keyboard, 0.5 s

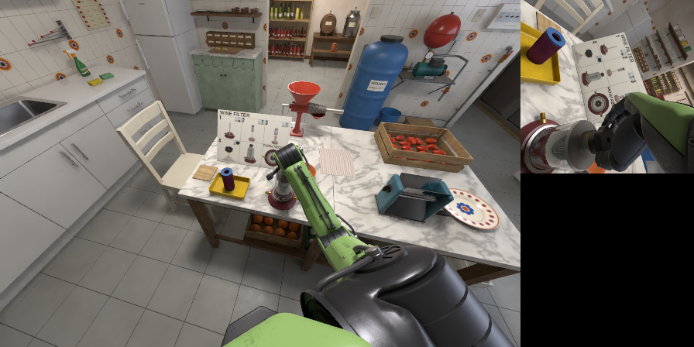R 109 543 530, 40 90 18, -39 -2 92, 35, tips 14 21 124, 24 71 125, 6 71 124, -10 40 63. Base. Camera 1566, 0 74 68, 100 0 0

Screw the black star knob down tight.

> d2 w1 i5 e49 j34 x15 ring 0 0 -3
